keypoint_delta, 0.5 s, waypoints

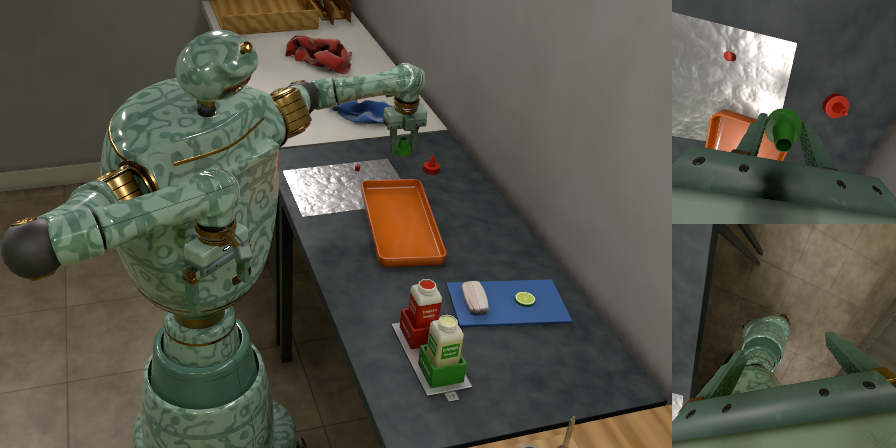R -175 927 1105, 0 100 0, -62 -1 -79, 110. L 226 1112 1969, 1 100 2, 97 -1 25, 46. Base. Camera 2053, 2 57 82, 100 -4 0

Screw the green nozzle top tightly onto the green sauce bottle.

R500500500500501500500501500 L510446303497499468505499527 B500500500
